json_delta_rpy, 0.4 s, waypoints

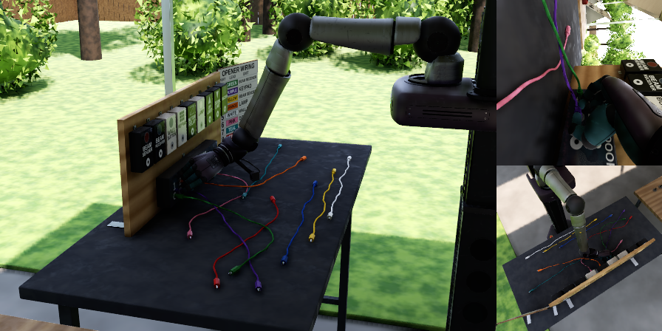R 698 128 44, 74 18 -65, -6 98 21, 2, tips 20 33 107, 19 56 108, 7 45 62, -10 44 56, -22 42 51. Base. Camera 82 1642 645, 26 -92 -31, -96 -27 0

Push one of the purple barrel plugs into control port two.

{"arm": {"position": {"x": -0.2, "y": 0.5, "z": -0.9}, "rotation": {"roll": 0.0, "pitch": -0.3, "yaw": -0.1}, "grip": 0.07, "thumb": {"thumb_x": 0.4, "thumb_y": -4.0, "thumb_z": 0.0}, "index": {"index_x": 0.0, "index_y": 3.1, "index_z": 0.1}, "middle": {"middle_x": 0.0, "middle_y": -0.4, "middle_z": -0.1}, "ring": {"ring_x": -0.5, "ring_y": -0.3, "ring_z": -0.6}, "little": {"little_x": 0.7, "little_y": -0.7, "little_z": 0.6}}, "base": {"forward": 0.3, "left": 0.0, "turn_left": 0.0}}
